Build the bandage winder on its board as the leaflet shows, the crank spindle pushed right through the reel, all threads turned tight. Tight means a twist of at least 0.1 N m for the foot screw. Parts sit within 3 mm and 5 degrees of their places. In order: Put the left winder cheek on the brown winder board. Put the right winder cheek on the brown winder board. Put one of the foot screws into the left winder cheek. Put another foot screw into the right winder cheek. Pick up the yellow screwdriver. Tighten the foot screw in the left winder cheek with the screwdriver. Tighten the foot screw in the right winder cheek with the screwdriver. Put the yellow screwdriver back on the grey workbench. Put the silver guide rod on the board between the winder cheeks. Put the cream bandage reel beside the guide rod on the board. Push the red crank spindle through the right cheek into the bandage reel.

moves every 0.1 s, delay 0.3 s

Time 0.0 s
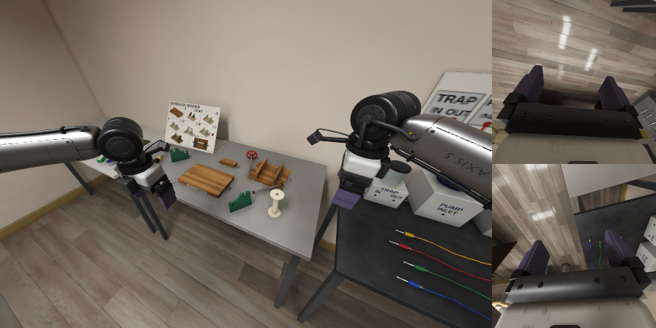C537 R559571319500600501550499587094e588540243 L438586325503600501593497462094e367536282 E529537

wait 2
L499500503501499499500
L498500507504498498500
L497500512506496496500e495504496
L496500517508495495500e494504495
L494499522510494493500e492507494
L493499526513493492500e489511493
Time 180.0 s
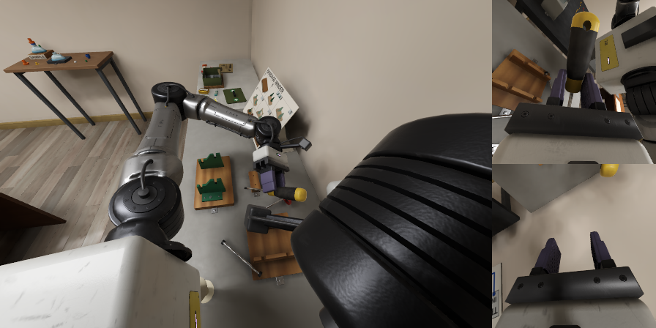C551 R537556267542587527500470595052e564525188 L517594306503531405435428475027e437570373 E577551

L478510530509491530500e479498494
L479510530509490530500e481496493
L480510530510489529500
L480510531511488529500
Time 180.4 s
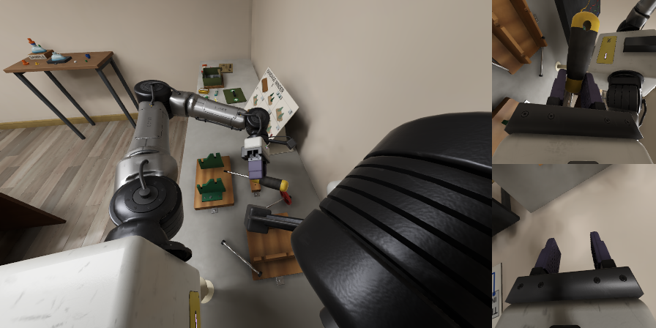C551 R537556267542587527500470595052e564525188 L508598317498540408469412462027e430568371 E577551

L480509531511488528500
L480509531511487527500
L481509531511486527500
L482508532511485527500
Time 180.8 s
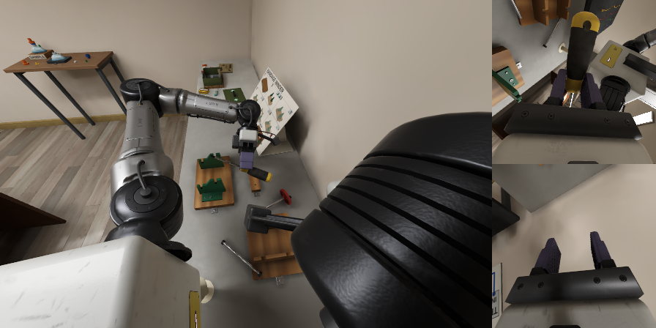C551 R537555267542587527500470595052e564525188 L499602330494551414514416448027e422565368 E577551

L482508532511485526500
L482507532512484525500e493494496
L482507533512483525500
L483506533513482524500
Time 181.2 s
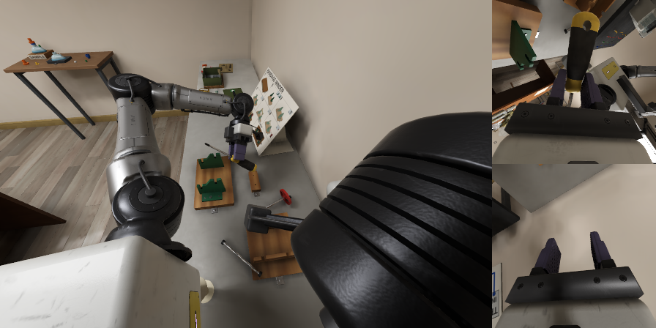C551 R537555267542587527500470595052e564525188 L490606345488562422560442445027e417560366 E577551

L485505531512483522500
L491503520508489513500
L497501507503496505500
hold
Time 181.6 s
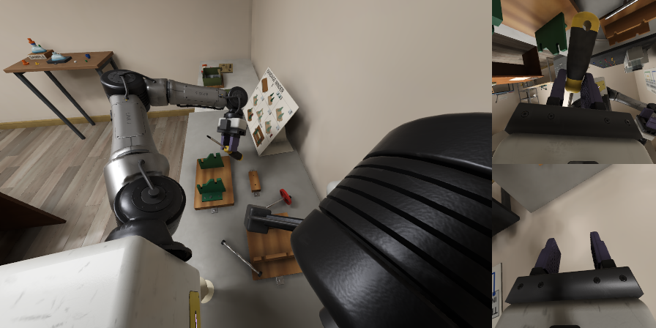C551 R537556267542587527500470595052e564525188 L483609359484570431587477456027e415557365 E577551

L500500499
L499500503501499501500
L494502514506492508500
L488503527511484516500
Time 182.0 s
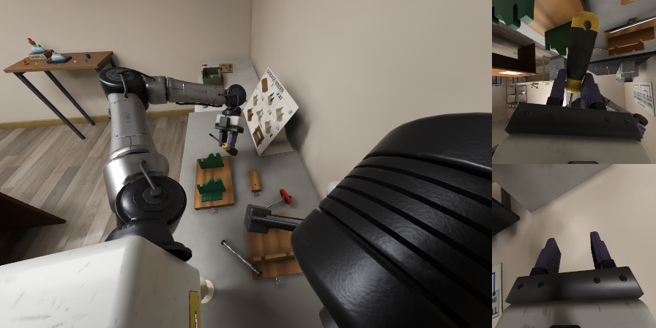C551 R537556267542587527500470596052e564525188 L482609361483572432589482459027e416557364 E577551

L485504534514480520500e500494499
L486504535515479520500e499497499
L487504534515478519500
L486504535515478518500
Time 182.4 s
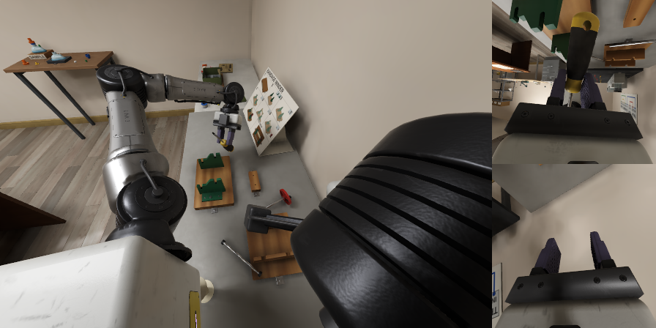C551 R537556267542587527500470596052e564525188 L479610368482576437596500472027e415555364 E577551

L486505536516478518500
L487506536516477517500
L488508535516477516500
L488509536516476515500
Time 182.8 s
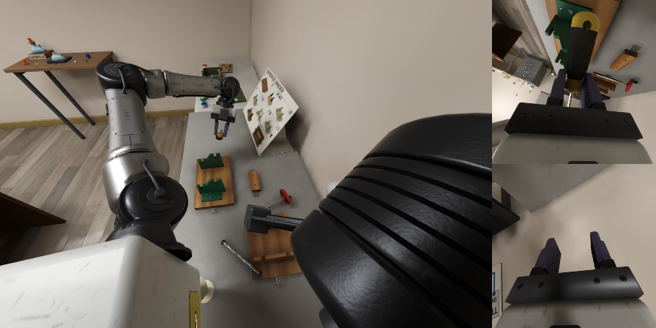C551 R537556267542587527500470595052e564525188 L473612383479583448596529506027e416553364 E577551

L489511537516476514500
L489513537516475512500e508507505
L490515537517475511500
L490517537517474510500
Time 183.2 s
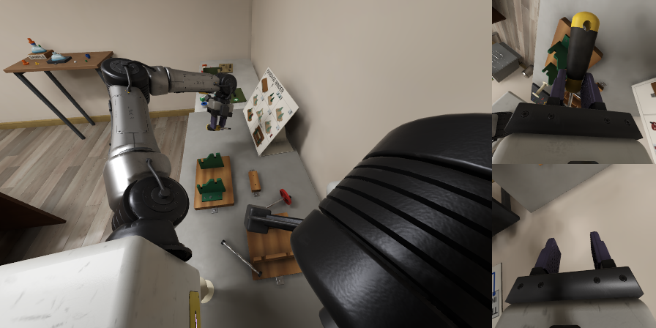C551 R537556267542587527500470596052e564525188 L468615398475588460578543546027e419552365 E577551

L491518537517474510500
L492519538518474509500
L493520538519475507500
L493521538519474507500
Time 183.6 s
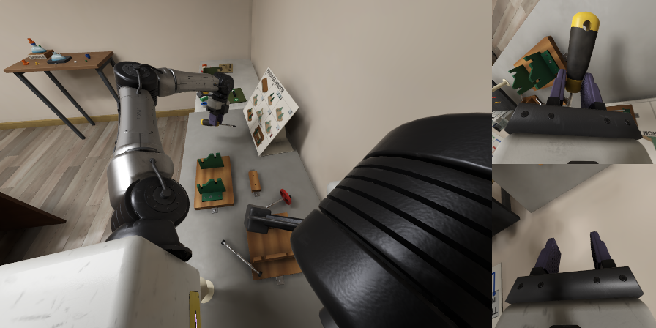C551 R537556267542587527500470595052e564525188 L463622415473592473542537583027e425556368 E577551

L492521538518474507500
L493521538518474506500
L493520536518476506500
L493519533517478506500
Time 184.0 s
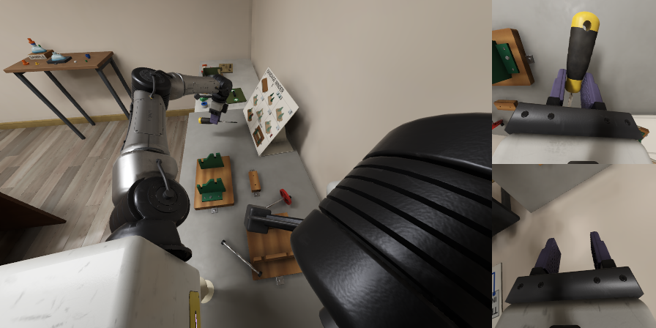C551 R537556267542587527500470595052e564525188 L460631431470594486504516599027e432562372 E577551

L494518527514482505500
L496517521511485504500
L498518515507490503500
L499520510505494502500
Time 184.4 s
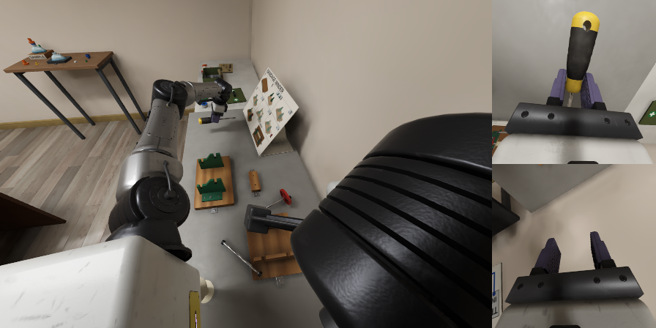C551 R537556267542587527500470596052e564525188 L456639445465594498472492596027e441572374 E577551

L500521506503497501500
L500521503502498500500
L501519501
L500517501
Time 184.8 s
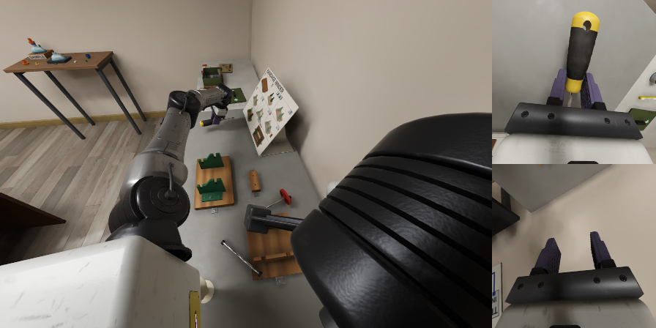C551 R537556267542587527500470596052e564525188 L455646449462593501462483591027e447578375 E577551

L500511500
L500504500
hold
hold
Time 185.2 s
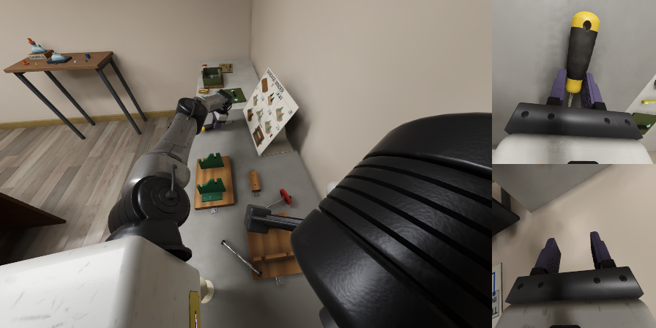C551 R537556267542587527500470596052e564525188 L455654450463593501461483590027e452585374 E577551

hold
R494511502501502504482 L501500500500500500510
R487525504501504508500 L500498500500500500509
R479540506502506512500 L500488501
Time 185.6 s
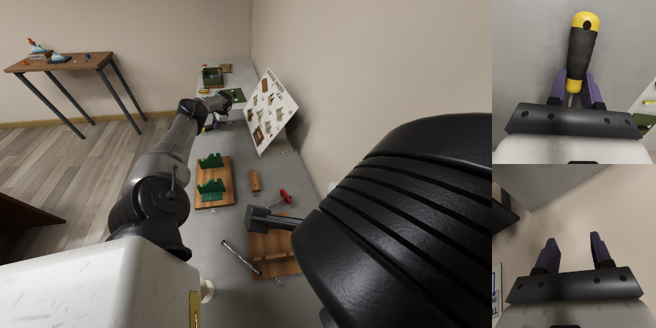C551 R537556267542587527500470596052e564525188 L455654450462593502461483590027e452585374 E577551

R474549507503507515500 L499476501
R470555509503508518500 L500465501
R469556509502509519500 L500458500
R468557509501509518500 L500452500
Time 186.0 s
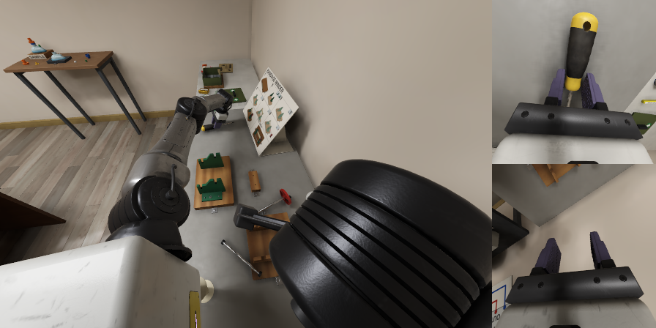C551 R530568268533591527510469594047e566530192 L456651450462593502461483590035e451584374 E577551

R468558508501509518500 L500449500
R469557508500510519500 L500450500
R469556508499510519500 L500453500
R469556508498509518500 L499462500
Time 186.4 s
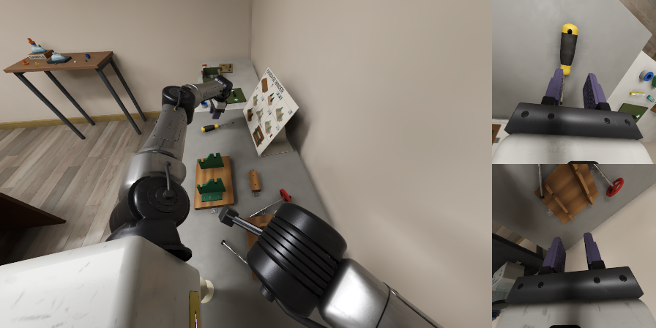C551 R517592272512596526530471591034e569547201 L456632450462593502461482590036e444574375 E577551

R469556508498509518500 L499474500
R470554508497509517500 L500487499
R473549507497508516500
R479538506497506512500
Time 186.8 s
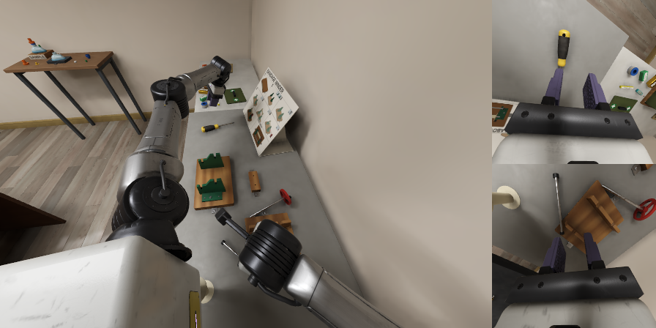C551 R504615276489596524549484586034e569568208 L455614450463593502461482590036e441569374 E577551

R486526503498504508500
R493513502499502504500
R498504500500501502500
hold
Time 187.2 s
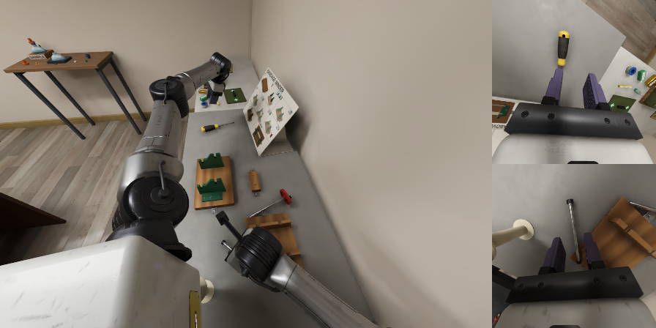C551 R493635279471593522560499580034e565591212 L455612450462593502461483590036e440568374 E577551

R501499500
hold
hold
R501509500
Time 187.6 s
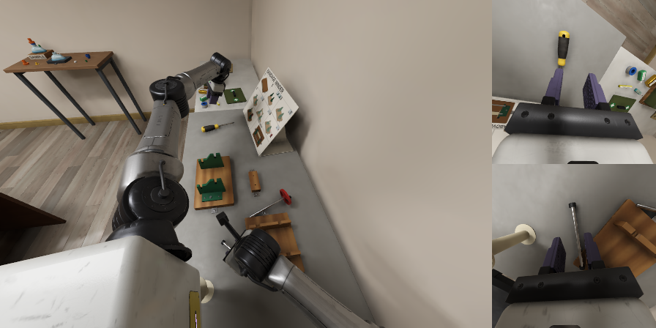C551 R493636279470593522560500580034e565592211 L455612450462593502461483590036e440568374 E577551

R502518500
R502525499
R502526499
R502524499
R501521499
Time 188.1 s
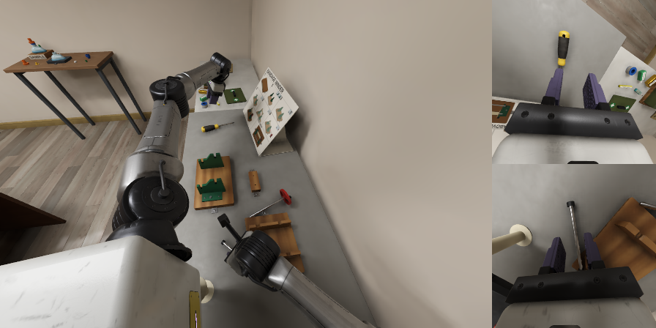C551 R493642279470593522561500580034e565595210 L455612450462593502461483590036e440568374 E577551

R501519499
R501516499500500500466
R501510499
hold
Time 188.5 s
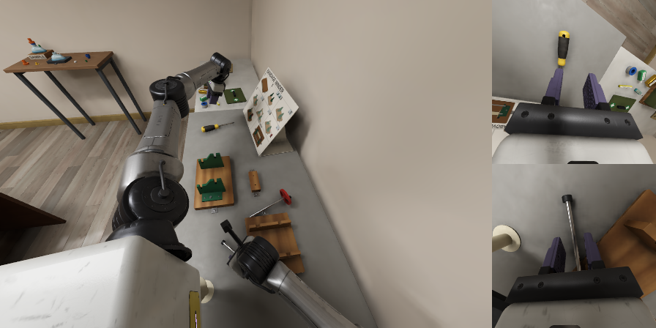C551 R494652278470593522560500580034e564601209 L455612450462593502461483590036e440568374 E577551

hold
hold
hold
hold
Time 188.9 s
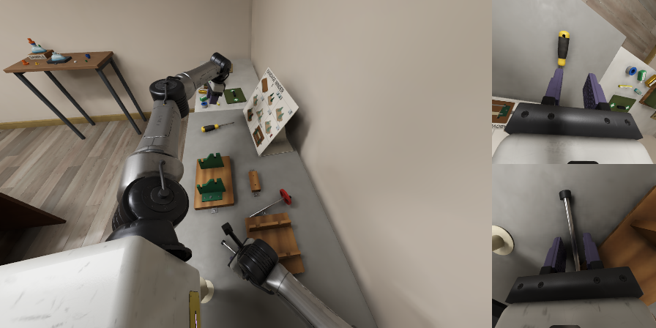C551 R494654278470593522560500580027e563602208 L456612450463593502461483590036e441568374 E577551

hold
hold
hold
R500487500
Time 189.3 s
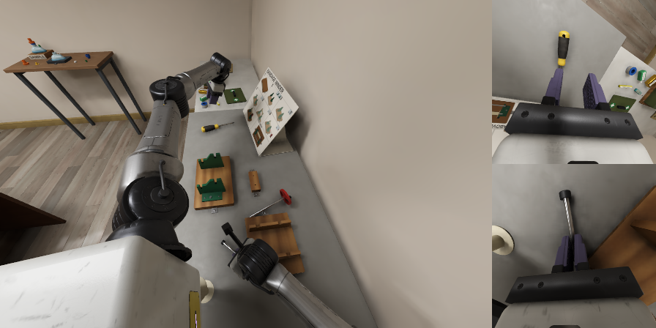C551 R494654278470593522560500580006e563602208 L455612450462593502461483590036e441568374 E577551

R500473500
R500459501
R500452501
R500447500
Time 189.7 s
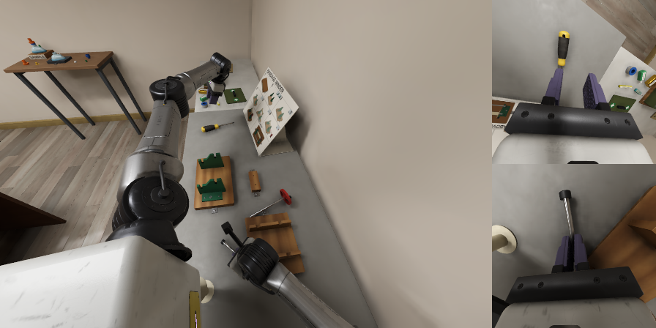C551 R494651278470593523561500580006e564601208 L455612450462593502461483590036e441568374 E577551

R500449500e505468505
R499459500500500500500
R500471500
R500485500
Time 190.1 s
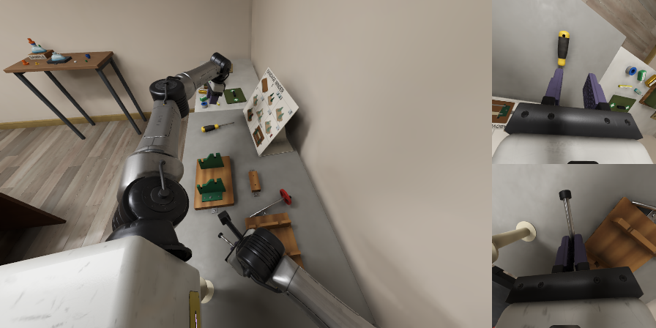C551 R494628278470593522560500580007e567587211 L455612450462593502461483590036e441568374 E577551

hold
hold
hold
R500500500 B499500503
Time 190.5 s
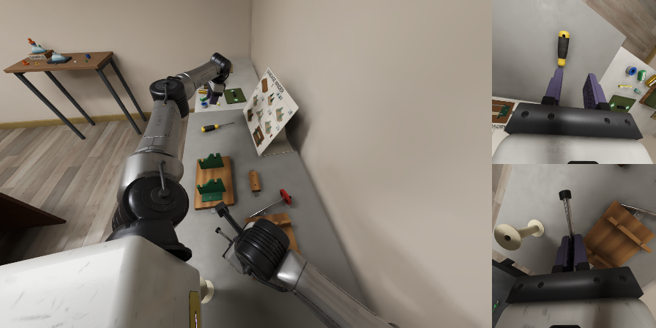C551 R494620278470593522561500580007e567582211 L455613450462593502461483590036e441568374 E577551

B495500510
B490501521
B484502532
B479503543
B474504553
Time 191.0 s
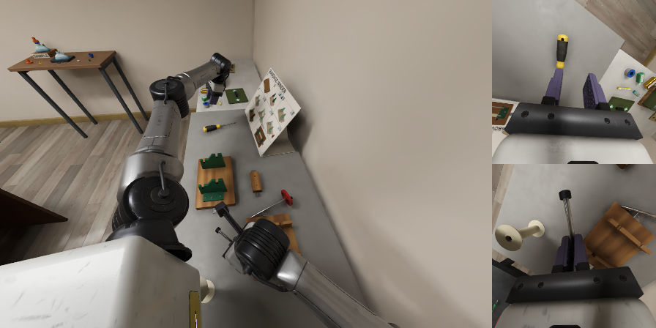C551 R494620278470593522560500580007e567583211 L454613450463593501460483590036e440568374 E577551

B470505562
B467507569
B464511574
B462513578
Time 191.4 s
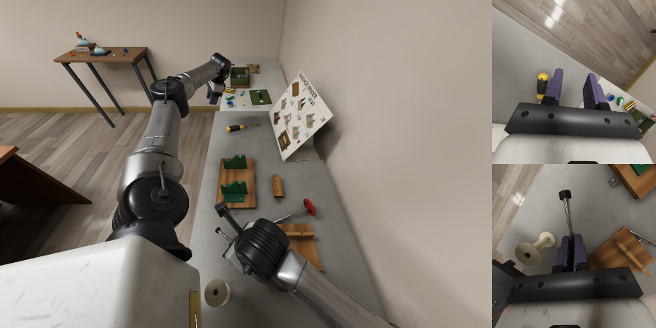C551 R489622279469593521556500583007e565584217 L440615448463593499456483588036e429570371 E577551

B461515581
B462518582
B464521582
B466521579
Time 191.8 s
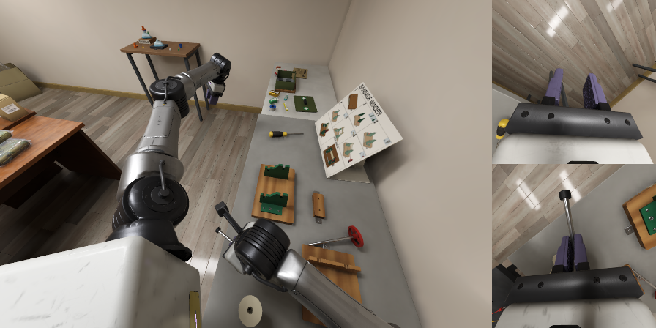C551 R487623279469593521555500583007e564585217 L437615448463593499455483588036e427571371 E577551

B469522575
B473522570
B477521564
B481519555
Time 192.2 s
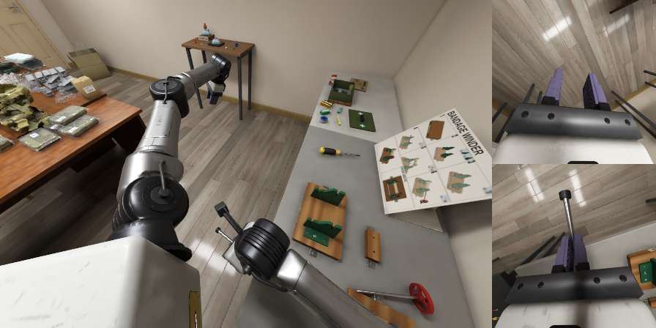C551 R483621277469593521556500583007e560584214 L435614446463593499456483588036e424569369 E577551

B485516546
B489512536
B493509525
B497505513
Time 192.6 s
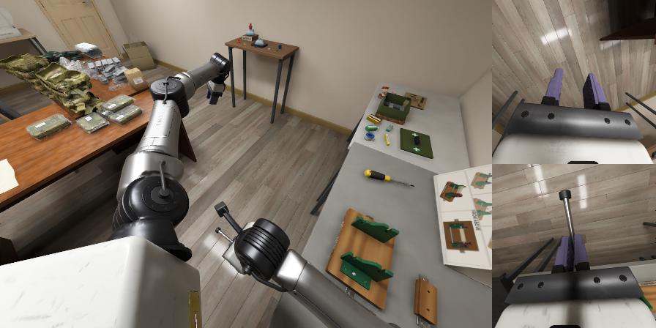C550 R490622281470593522559500580007e565584212 L449614452463593501460483590036e439569375 E577551

hold
hold
hold
hold
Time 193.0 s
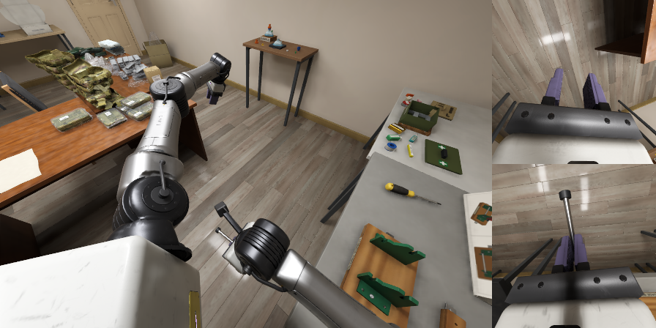C551 R493622277470593522560500580007e566584210 L453614448463593502461483590036e439570372 E577551

hold
hold
hold
E499500
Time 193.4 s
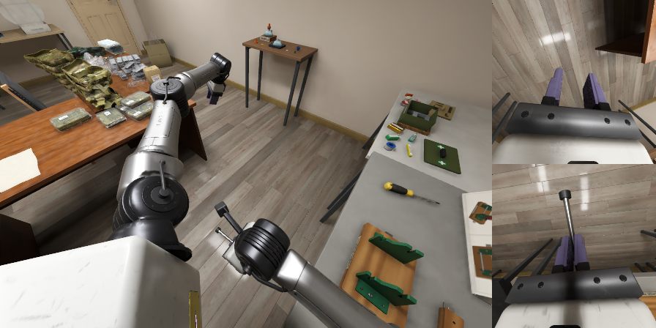C551 R495622276470593522560500580007e568584210 L454614447462593501460483590036e440570371 E577551

E485500
E460500
E428501
E395502
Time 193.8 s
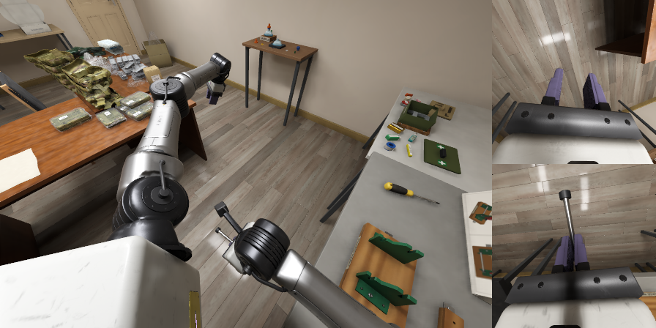C551 R495622276470593522560500580007e568584210 L454614447462593501460483590036e440570371 E576551

E369503
E350503
E342503
E344503
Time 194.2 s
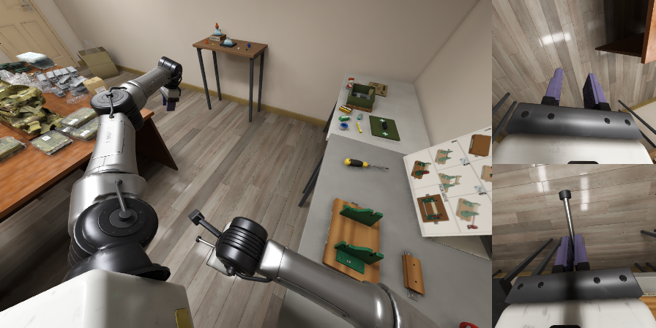C551 R483622276466593515541500591007e569584227 L407614434463593493442483579036e409570357 E555551

E357503
E380503
E411502
E447501
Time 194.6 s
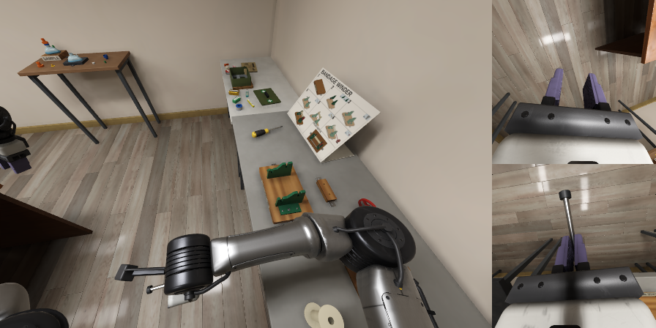C552 R457622254464593491477500597007e555584268 L300614334475593472405483527036e349570274 E517552

hold
hold
hold
hold
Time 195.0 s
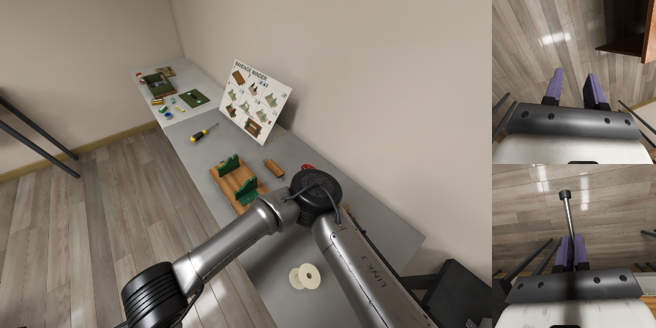C552 R455622236471593477437500578007e537584290 L279614240489593464403483484036e349570207 E500552

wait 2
R502500510501504499500
R505501521502509498500
R508502535502515496500
R511503545503520495500
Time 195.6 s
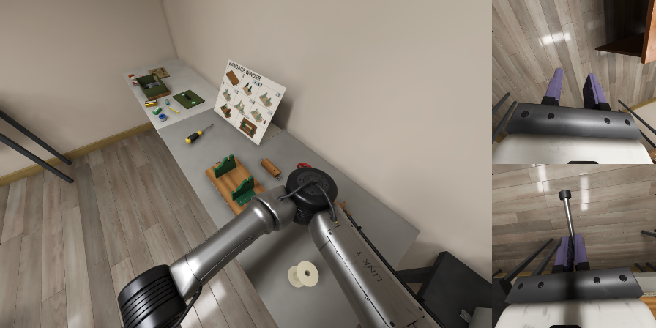C552 R455622236472593477436500577007e536584292 L279614233491593464403483481036e350570202 E499552

R513503555505524494500
R515503561506527494500
R516503565506529496500
R516504566506529497500
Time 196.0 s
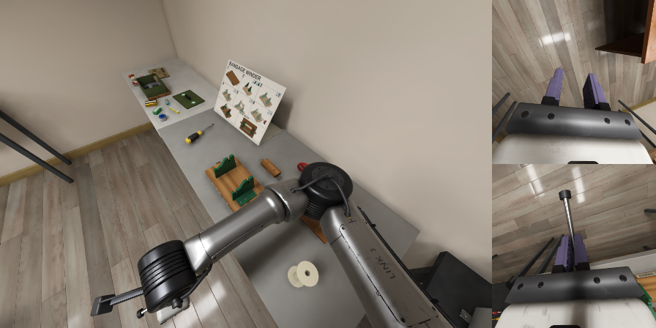C552 R459623253473596488459500591007e545581294 L279614233491593464403483481036e350570202 E499552

R516504566506529498500
R516503566507529499500
R516503566507529500500
R515503565507529501500
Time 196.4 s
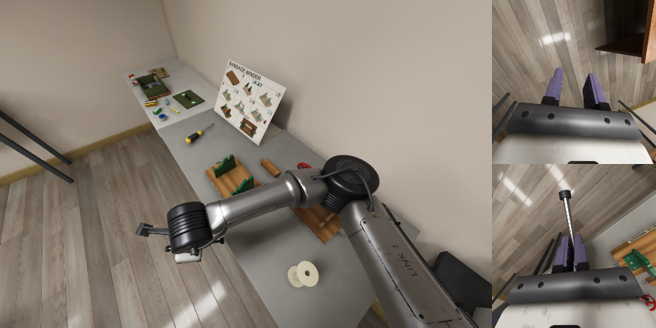C552 R466625281477597507500493600007e556578296 L279614233491593464403483481036e350570202 E499552

R515503565508529503500
R515502565509529504500
R515502563509528505500
R514503559508525506500
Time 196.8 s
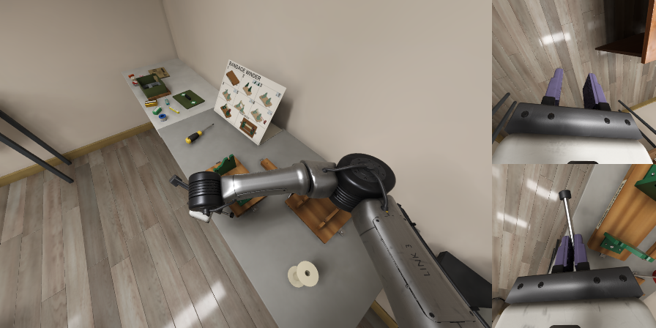C552 R472626308483595525541484590007e562577296 L279614233491593464403483481036e350570202 E499552

R511505549507521505500e498502500
R509508538506516504500
R504514522504510503500
R501519509
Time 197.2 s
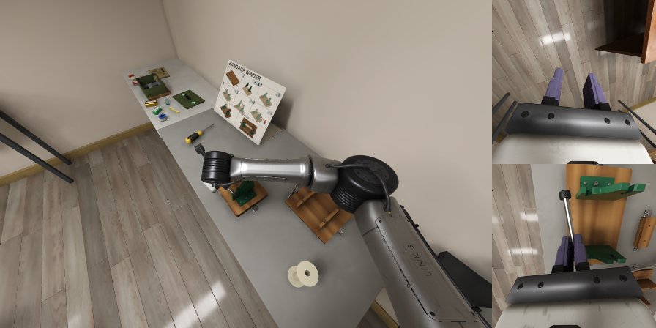C552 R478628333488591541572479566007e563579296 L279614233491593464403483481036e350570202 E499552

R499513502
R500505500500500500500
hold
hold
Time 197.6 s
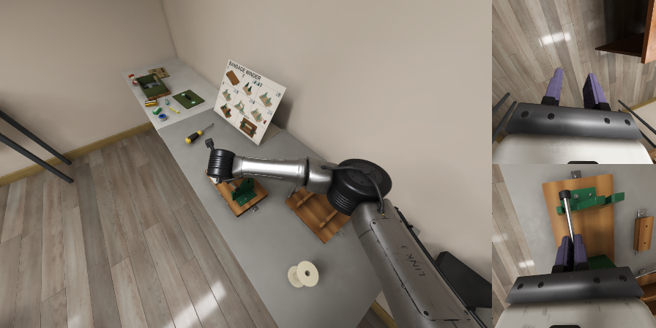C552 R480633339490589545578479559007e562581295 L279614233491593464403483481036e350570202 E499552

R500501498
R500502498
R500506498
R500509499
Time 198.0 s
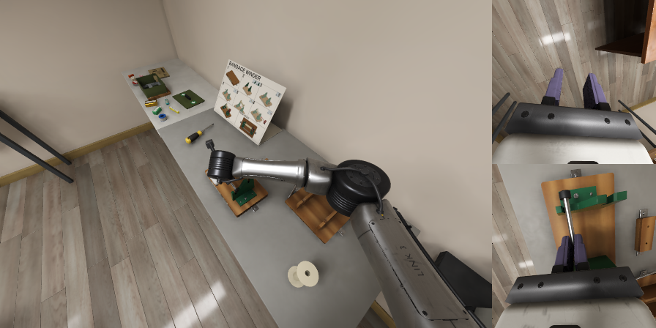C552 R480633339490589545578479559007e562582295 L279614233491593464403483481036e350570202 E499552

R500510500
R500509500
R500509500
R500510500
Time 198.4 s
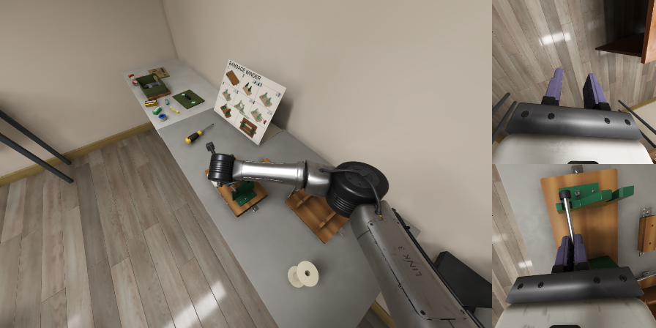C552 R480637338490589545578479559007e562584295 L279614233491593464403483481036e350570202 E499552

R499510500
R499508500
R500505500
hold
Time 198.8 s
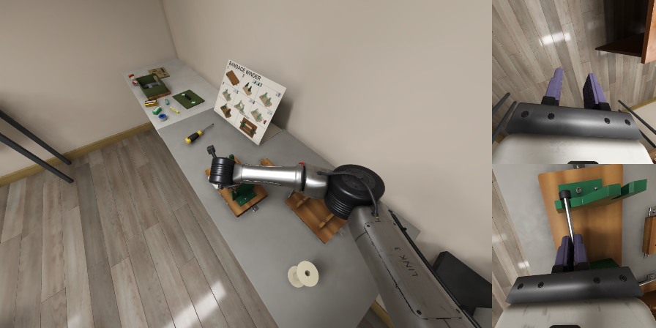C552 R480641339490589545578479559007e562586295 L279614233491593464403483481036e350570202 E499552

hold
R500501499500501500520 L507501501500504498520
R500499499 L515502502500508495500
R500491497 L524502502500514491500
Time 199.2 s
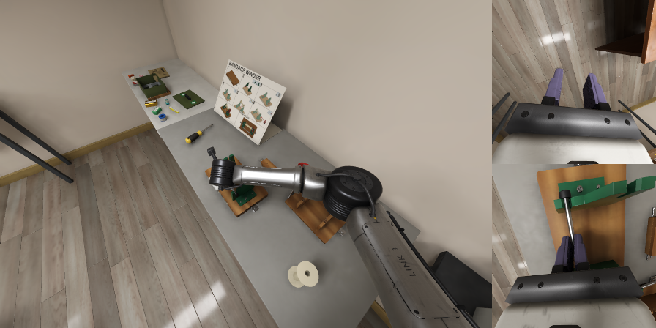C552 R480642339490589545578479559007e562587295 L279614233491593464403483481036e350570202 E499552

R501479495 L533503504500518488500
R501467495 L543505506500523484500
R501460496 L551506506500527481500
R501457497 L556506506500530479500
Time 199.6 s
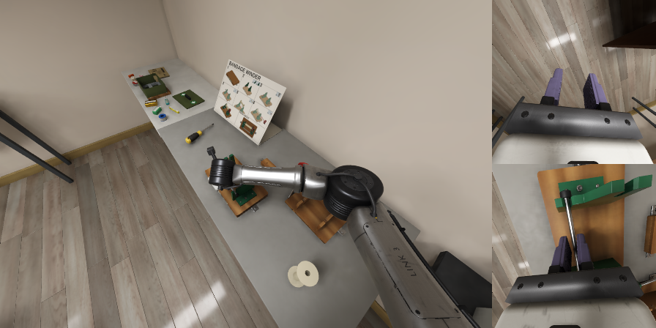C552 R480640338490589545579479558018e562586295 L286615234494593465400491495042e350566197 E499552

R501457498 L558506506500532479500
R500465500 L559507507500532479500
R500475500 L559506508501532478500e502497490
R500487500 L559506508502532478500e501501492
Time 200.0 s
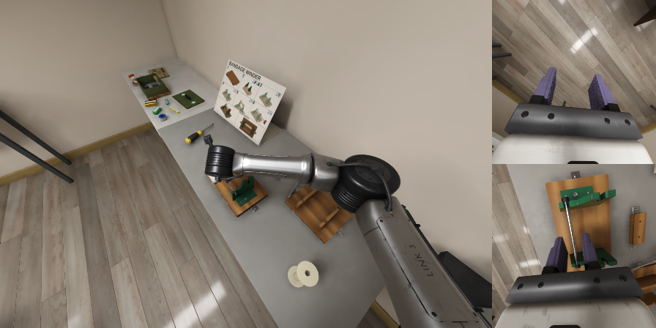C552 R480623336490589545579479558027e564578296 L308617236504594465408517534056e352559188 E499552

L559506507504532478500e501501493
L558506507505532478500e500502498
L558505508505532478500e499505501
L559505508507531478500
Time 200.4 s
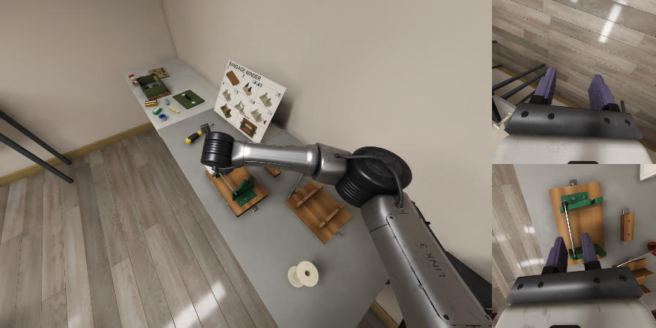C552 R480614336490589545579479558027e564572296 L335621240517591462447541574056e353557183 E499552

L559506508508531477500
L558506508509530477500
L559506508510530477500
L559506508511529477500
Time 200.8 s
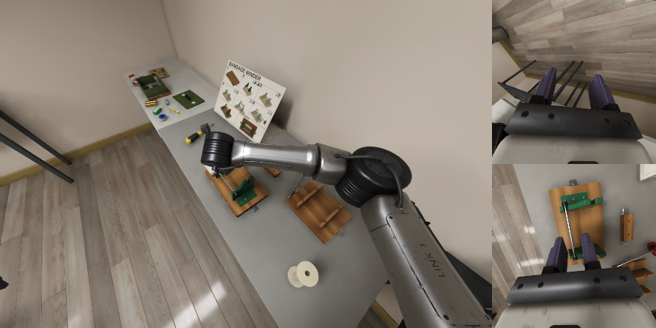C552 R480614336490589545579479558027e564572296 L356623242526588461492542590056e353558182 E499552

L558506508511529477500
L558505509513529477500
L559505509514528477500
L559506508515527477500
